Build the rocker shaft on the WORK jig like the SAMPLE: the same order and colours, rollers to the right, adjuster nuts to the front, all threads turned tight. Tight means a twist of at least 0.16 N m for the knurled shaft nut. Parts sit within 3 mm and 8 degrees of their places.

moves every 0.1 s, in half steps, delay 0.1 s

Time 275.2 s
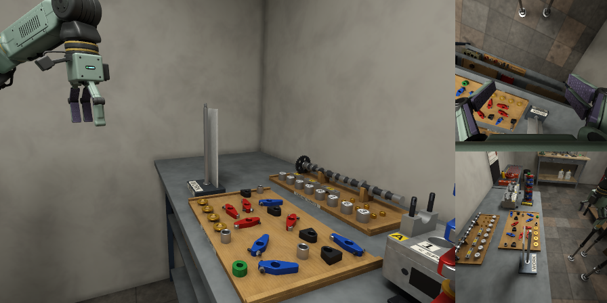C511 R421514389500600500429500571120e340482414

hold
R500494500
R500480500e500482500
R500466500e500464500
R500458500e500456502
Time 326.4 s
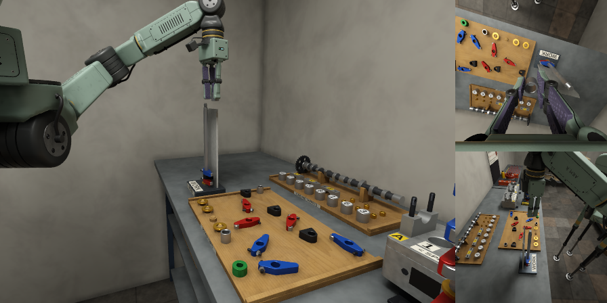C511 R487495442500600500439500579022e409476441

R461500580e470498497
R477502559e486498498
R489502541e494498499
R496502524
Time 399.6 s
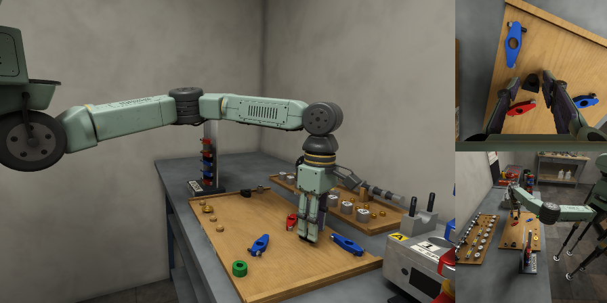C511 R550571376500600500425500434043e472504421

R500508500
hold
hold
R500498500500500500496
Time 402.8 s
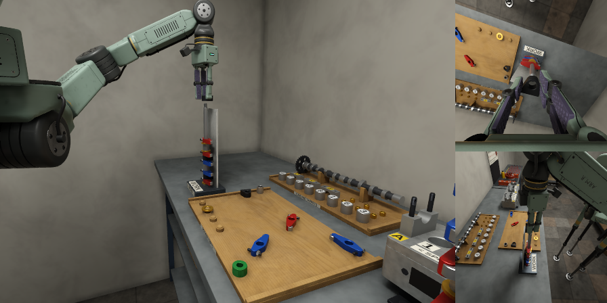C511 R481495460500600500436500577031e403475441

hold
R500508500500502500500
R500516500500504500500
R500524500
R500528500
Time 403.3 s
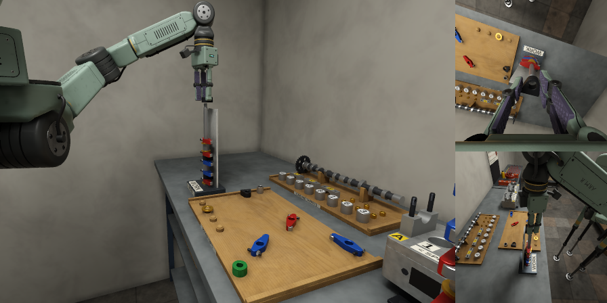C511 R481496460500600500437500578031e402476441

R500530500
R500532500500500498500
R500532500503500494500
R498536500508500489500
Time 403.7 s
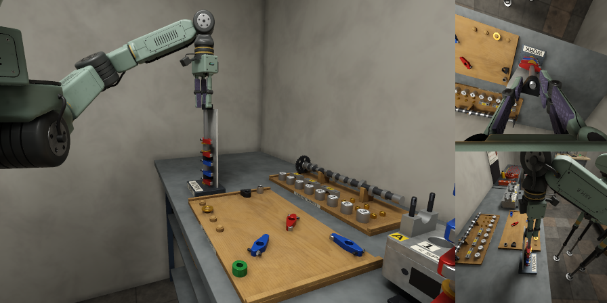C511 R481503460500600500438500578031e400479443

R498544498516500480500
R496548497521500473500
R496546497524500470500
R496546497524500470500
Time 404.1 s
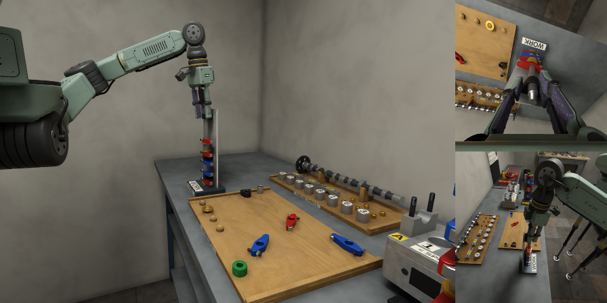C511 R480512459513598511438500578031e389486444

R498550498524500470500
R498552498521500471500
R500548498513500482500
R502540498506502491510
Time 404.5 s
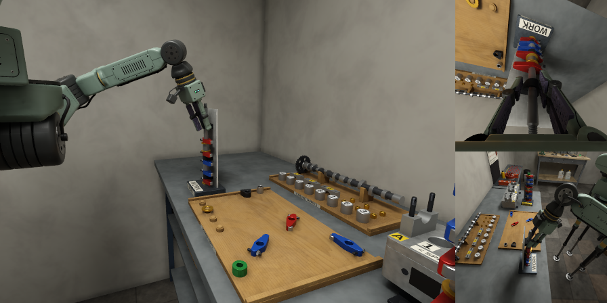C511 R479522459534590528437500578031e373497443

R502524500502502498509
hold
hold
R502502500
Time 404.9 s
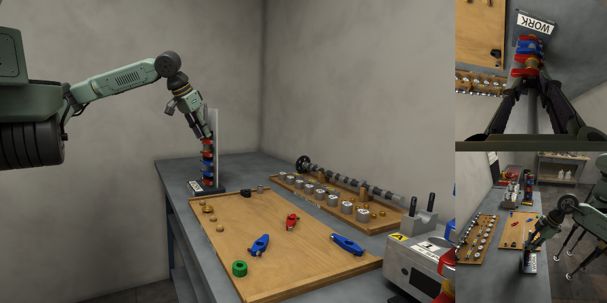C511 R479527459538587531438500578032e370501443

hold
hold
hold
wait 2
R493482495
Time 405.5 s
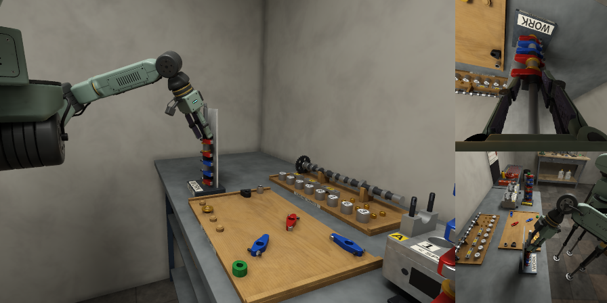C511 R479527459538588530438500578040e370501443

R480464488
R461442479500498500500
R449428468500494500540
R461422448498484500540
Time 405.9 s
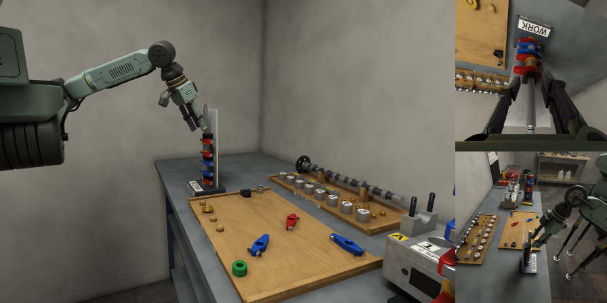C511 R474518455538587531437500578040e367498441

R487424426498470502540
R525436409495458505540
R556452402493452507500e610394498
R575468400488446508500e650420513
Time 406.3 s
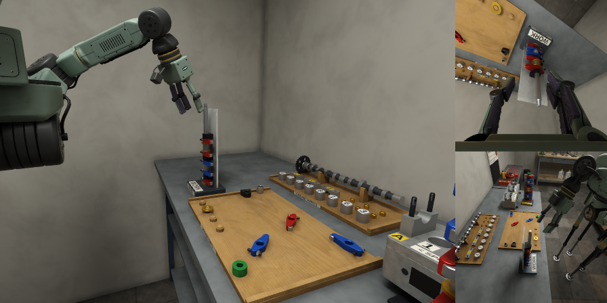C511 R473504440528589537421500561065e370482436

R581482401484440507500e664434505
R579500402483436505500e660454494
R575516398483434503500e660482494
R573536397482432501500e648502492
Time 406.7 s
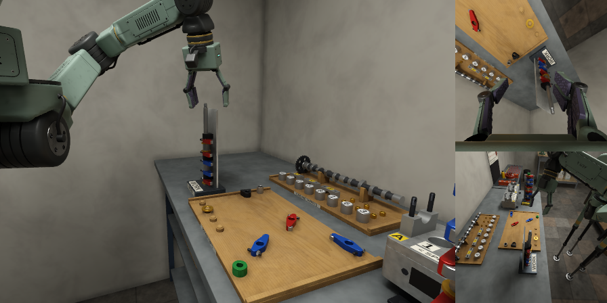C511 R489501419507594535402500521084e402467436

R568552403480432498500e628516491
R562566406478430496500e609530493
R555576410479432494500e592544498
R551586412479434490500e573542499
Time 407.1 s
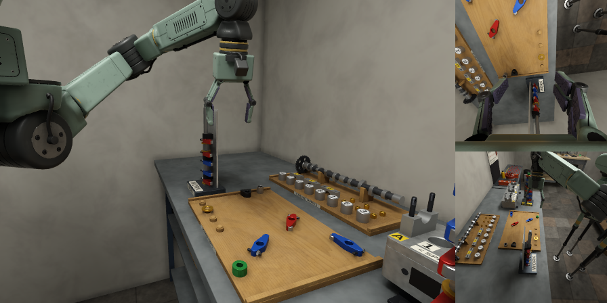C511 R503513398493597521404500471084e430470434

R548590417482436489500e562552503
R545596423484440487500e555562508
R544604427486442487500e548558505
R538608436488448488500
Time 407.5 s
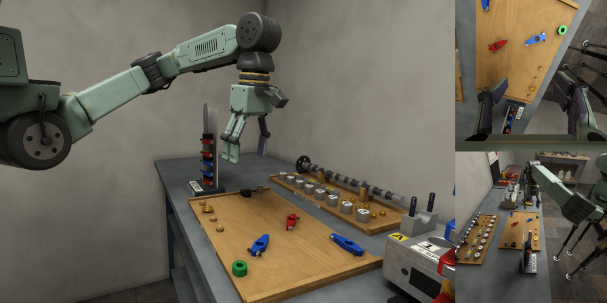C511 R513532381494600507427500432084e445480433

R533612443490454488500
R526612458494466491500
R520610469495478493500
R511594482497490495500
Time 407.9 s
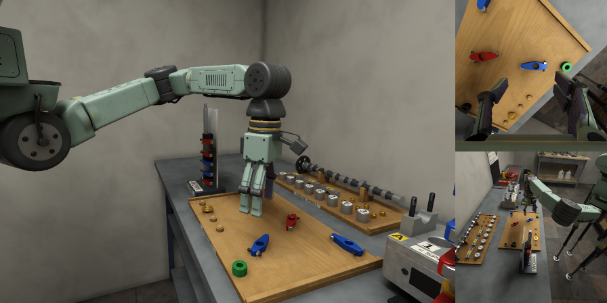C511 R519556370498600501450500413084e454489432

R503574492
R500552498
R500534500
R500518500
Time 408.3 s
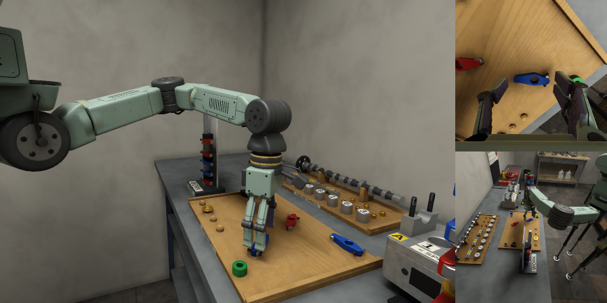C511 R520570368499600500453500412084e458496432

R500510502
hold
hold
hold
R500506500500498500500
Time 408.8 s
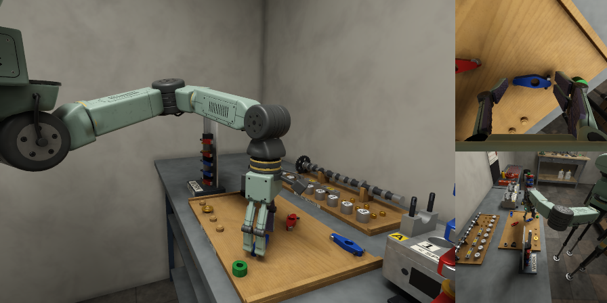C511 R520572368500600500453500412084e458497432

R500514500
R500518498
R500514498500500500492
R500508500
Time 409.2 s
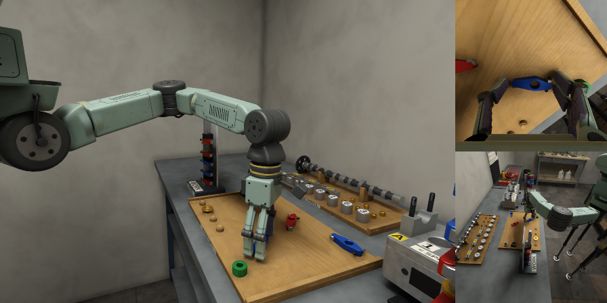C511 R520575368500600500453500412084e458498432

hold
hold
R500496500500500500495
R500480500
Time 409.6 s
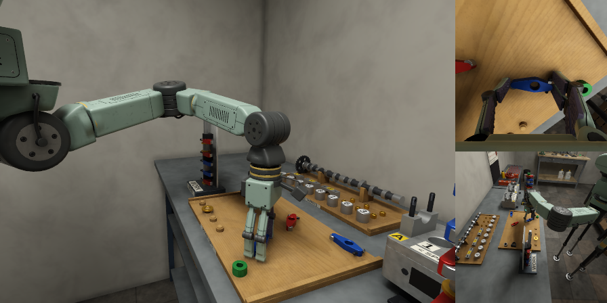C511 R520575368500600500453500412076e458499432

R500460500
R499432504
R495410507500504500500
R487392514500518500500
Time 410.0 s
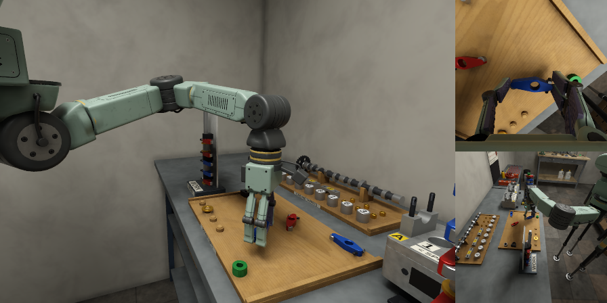C511 R520564368500600500453500412076e457495432

R478384522500532500500
R467382535500544500500
R459384545500552500500
R452396552502556502500
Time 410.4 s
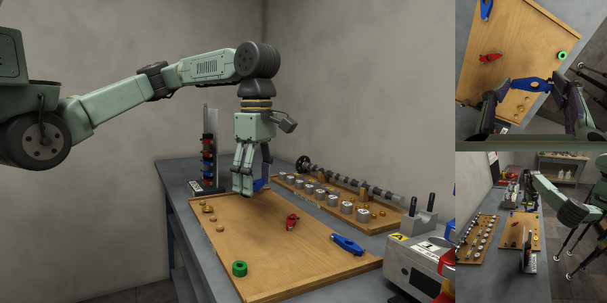C511 R514540374501600500432500426076e448486434

R447400559502560502500e445496525
R441404567502566502500
R439412570502568502500
R437418576502572502500e432494518
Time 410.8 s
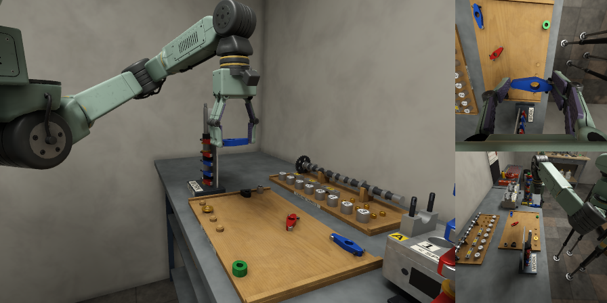C511 R503519387501600500407501464076e436484440

R438426582500572502500e417476511
R437432590500574502500e408472506
R435440598502574500500e408478504
R441458603502570500500e414488501
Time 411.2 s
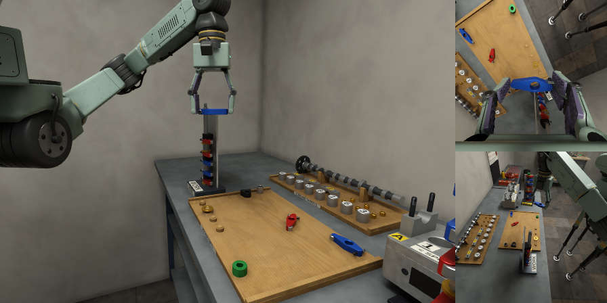C511 R490503405501600499401501516076e419481443

R443468612502568502500e419492500
R446480618502566502500e424494494
R456490618502560500500e435490490
R472496621502552500500e455490490
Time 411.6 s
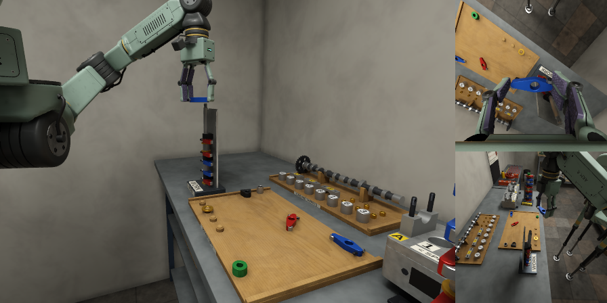C511 R478497429500600500421500561076e402479443

R488496620502546500500e483490493
R507498605502536500500e509492497
R520500583502526500500e524494500
R525502555502516500500e528496501
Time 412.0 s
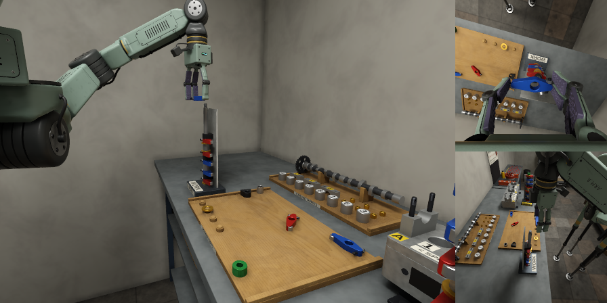C511 R477496452500600499443501582076e397478442

R522504536e524498500
R516502521502502498500
R510502512
hold
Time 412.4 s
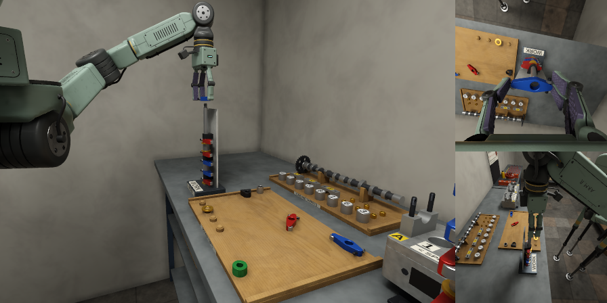C511 R480497459500600500447500585076e402477442

hold
hold
R500502500500502500500
R502508500500504500500
R502516500
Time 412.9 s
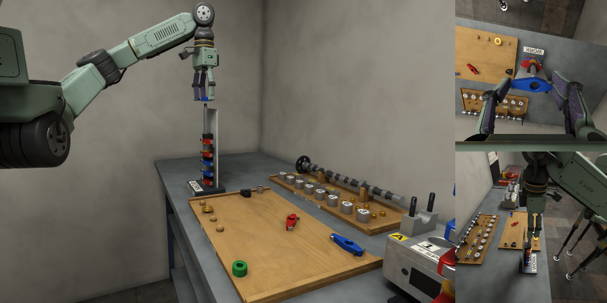C511 R481497459500600500448500585076e402477442

R500522500
R500524500
R500524500
R500528500
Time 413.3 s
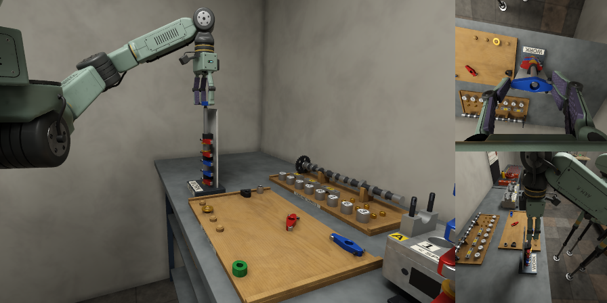C511 R481501459500600500449500586076e401479443

R498530500500500498500
R498536500506500491500
R498542500511500482500
R498548500515500474500
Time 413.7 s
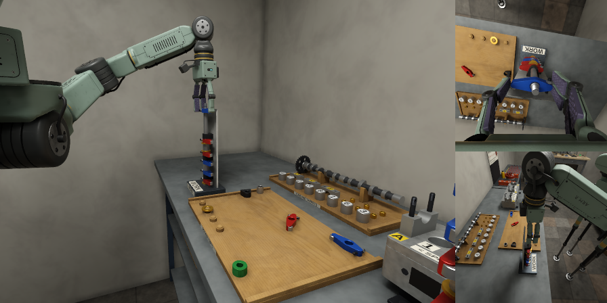C511 R481508459503600502449500586076e398483444

R496548499518500471500
R496548499518500471500
R498548498515500472500
R498544498510500479500
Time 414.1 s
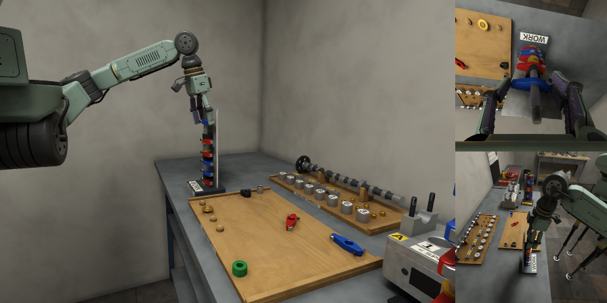C511 R480518459523596514449499586076e383493445

R498536498506500489510
R500520498503500496509
hold
R500500502
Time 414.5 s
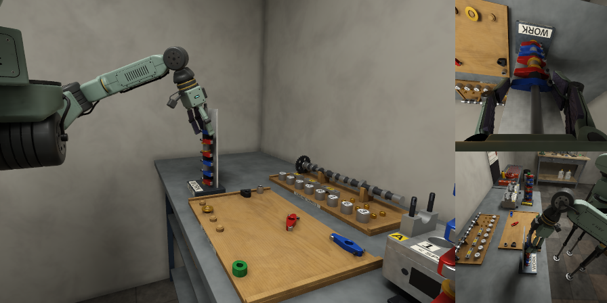C511 R480525458532593520449500586080e376501445

hold
R500500500
hold
hold
hold
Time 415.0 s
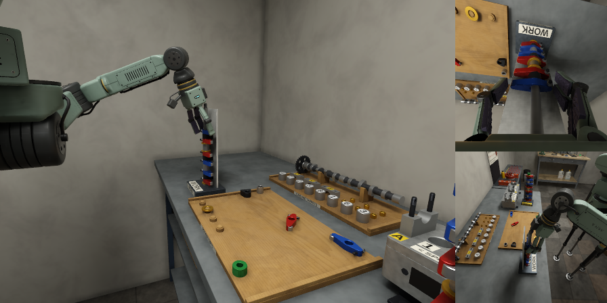C511 R480525458532593519448500586085e376500445

R489486494
R473474483
R442482463
R415502444
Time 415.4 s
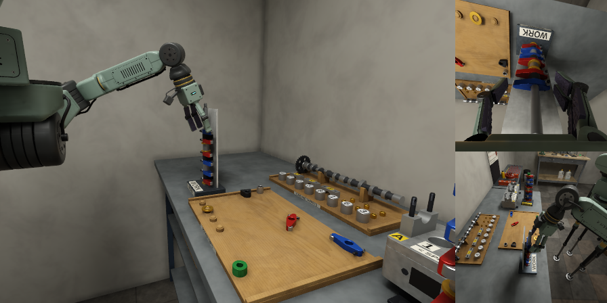C511 R476522456532593520448500586085e374499444

R396520432500498500500
R400532425500496498460
R440550416500492498460
R499562416501492496460
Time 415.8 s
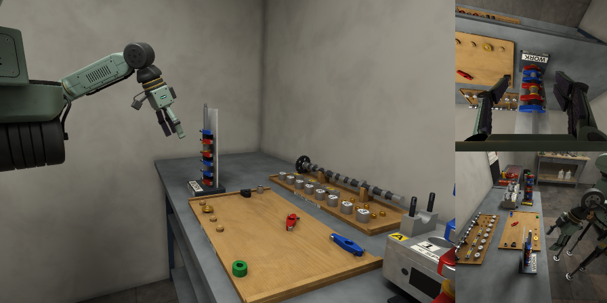C511 R456527442533592522446500584084e355505435

R564562436503490496460
R606552462503490494460
R631546485503490492467
R632542500503488492500
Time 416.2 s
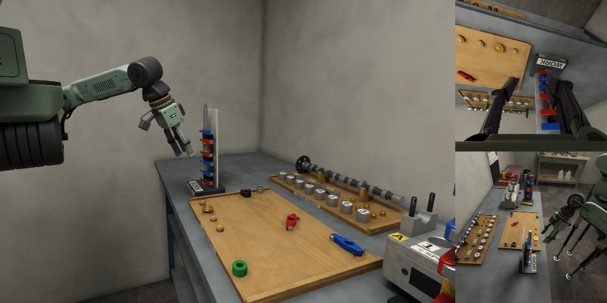C511 R471539430535590526440500580052e362504439

R634542514506488491500
R629540527508488491500
R628542544508488491500
R624542555505490493500
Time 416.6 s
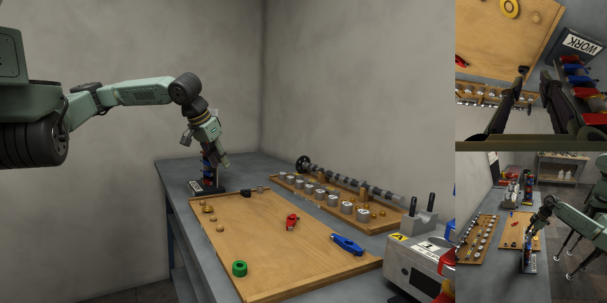C511 R499548433537587533433500575033e390499448

R615542560503492494500
R607544560503492496500e590534506
R588546551
R563546536502498498500
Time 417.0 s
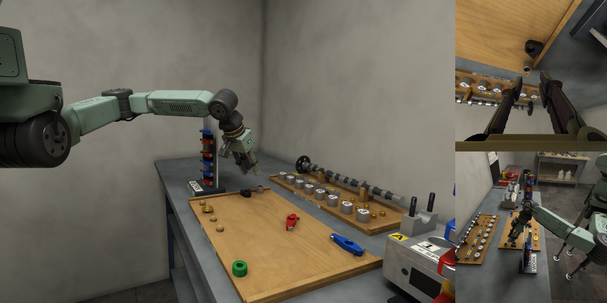C511 R522557445536585537429500570033e412503450

R531540520
R509532508
R502520502
R500512502
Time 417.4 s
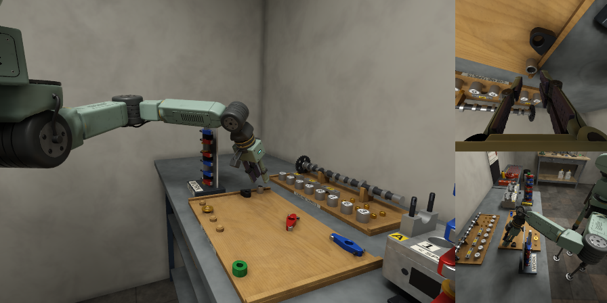C511 R528565448537585538429500570033e419508450

hold
hold
hold
R500508500
R500516500
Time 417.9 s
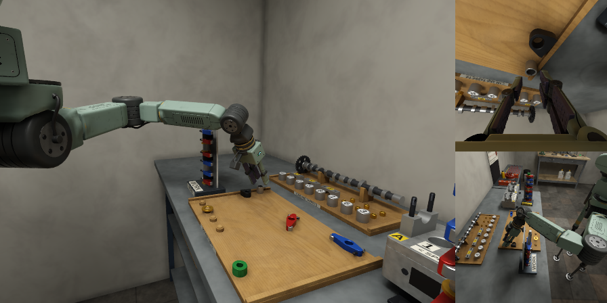C511 R528566448537585538429500570033e419509450

R500520500
R498518500
R498516498
R500510500
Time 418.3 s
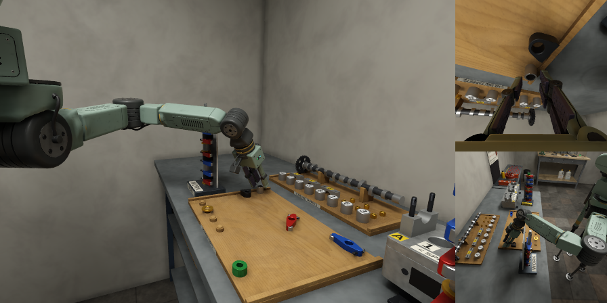C511 R528569448537585538429500570033e419510451

R502506500
hold
hold
R500500500500500500489
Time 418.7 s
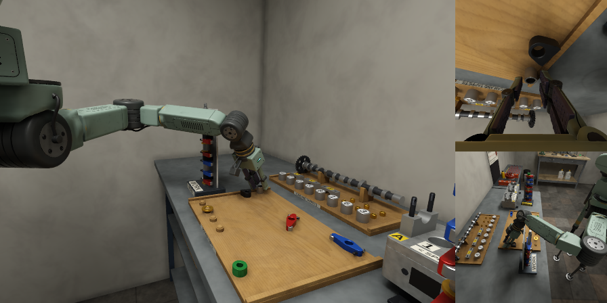C511 R528570448537585538429500570033e419511451

hold
hold
hold
R500490500500500500494
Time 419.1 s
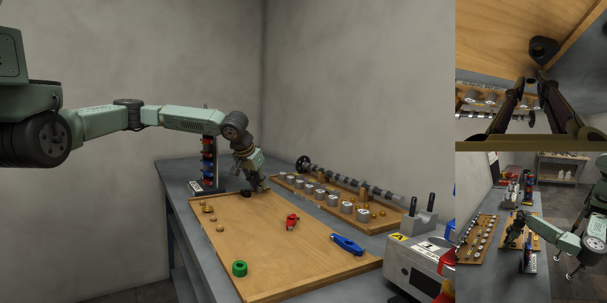C511 R528570448537585538429500570023e419511451

R500474500
R494464487
R484464465
R474472442
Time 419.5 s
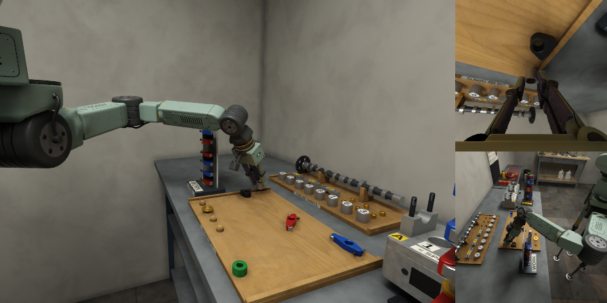C511 R527565446537585538429500570023e418509450

R467486427e496492499
R462500420
R464506420
R472516440
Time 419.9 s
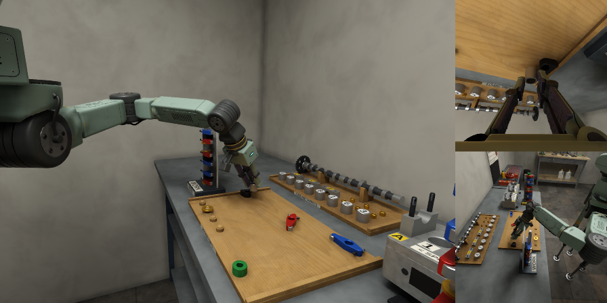C511 R520563431537585538429500570023e417506450

R486530467
R496538489
R500534498
R500520500500500500510
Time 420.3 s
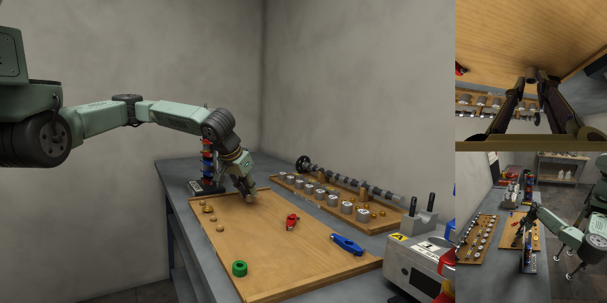C511 R517569425537585538429500570023e419507450

hold
hold
R500500500
hold
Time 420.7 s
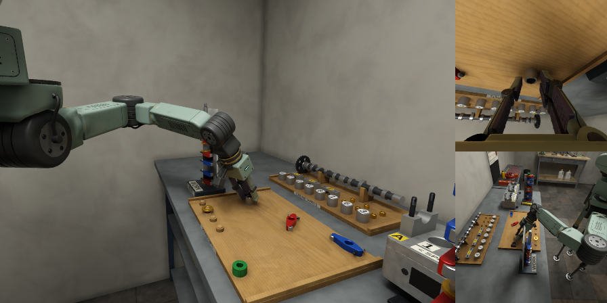C511 R517570425537585538428500570033e419509450

hold
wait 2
R500482500495500503500
R500464500491500506500
R500454500485502516500
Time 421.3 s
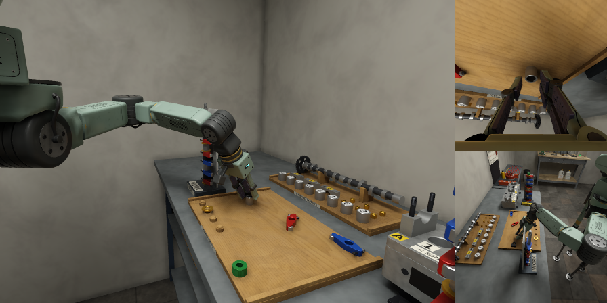C511 R517568425536586536429500570033e419508450

R498456500478506522500
R498456498475508526500e513486496
R498460498475508526500e521494496
R498460498475508528500
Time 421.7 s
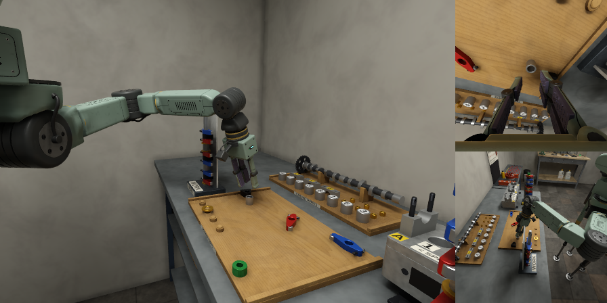C511 R516559425522595521432500573033e420504450

R498466498475508526500
R500494498477510524500
R500532500482512523500
R500556502489508514500
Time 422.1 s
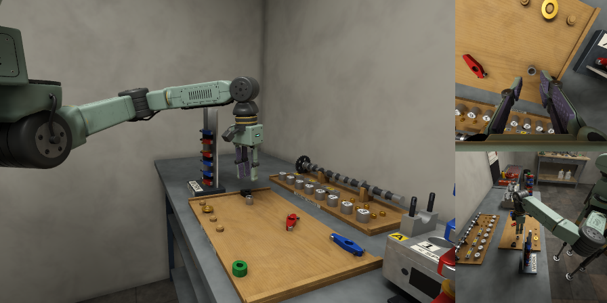C511 R516555424505600503437500577033e427503448

R500562502497504506500
R500550500500502500500
R500534500
R500518500
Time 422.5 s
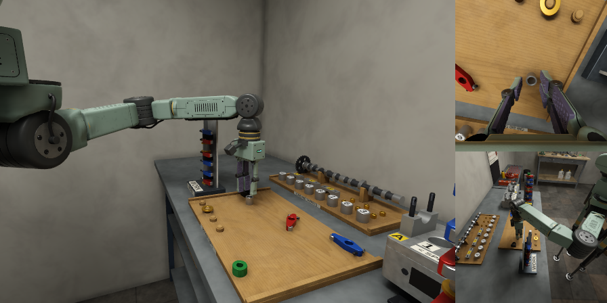C511 R516566424500600500439500580033e429509448

R500508500
hold
R500502500
hold
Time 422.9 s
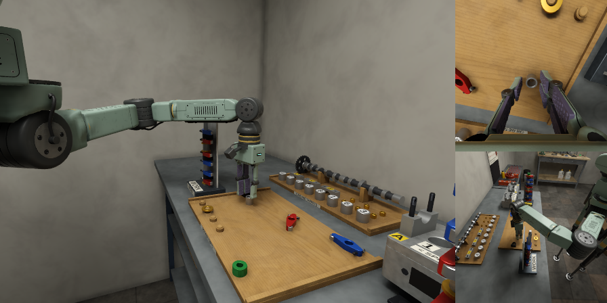C511 R516568424500600500439500580033e429510448

hold
R500506500
R498516500
R498520502
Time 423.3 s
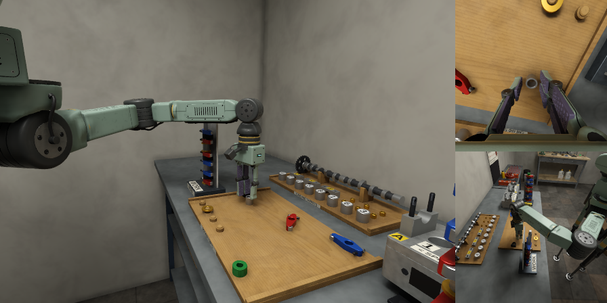C511 R516569424500600500439500580033e429511448

R500520502
R500514500
R500512498500500500488
hold
